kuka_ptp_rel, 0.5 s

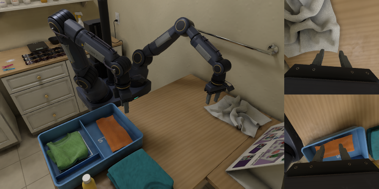R joints -35 14 -19 108 -16 65 -50, 388 -151 152, 0 1 -100, 96 -27 0, 44. L joints 14 39 7 74 -27 66 -14, 555 332 60, 0 0 -100, -27 -96 0, 46. Torso joints 450. Base. Camera 966 -480 733, -64 48 -61, 60 80 0

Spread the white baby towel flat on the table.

R: PTP_REL {A1 -0.09, A2 -0.01, A3 -0.05, A4 -0.03, A5 -0.34, A6 0.44, A7 0.04}
L: PTP_REL {A1 0.50, A2 3.35, A3 -1.34, A4 0.54, A5 -0.32, A6 -4.03, A7 2.61}
